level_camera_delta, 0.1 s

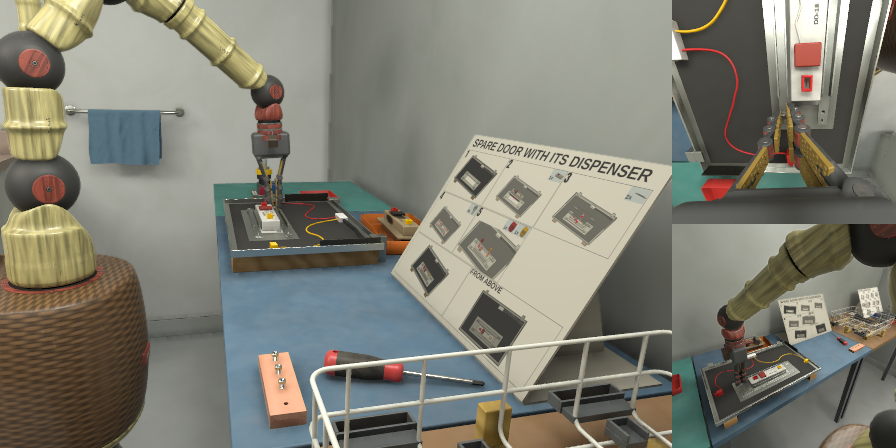R -155 274 1276, 5 100 1, -97 5 -24, 7. Camera 301, 1 25 97, 100 -2 0

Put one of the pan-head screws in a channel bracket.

R500499500500500500511
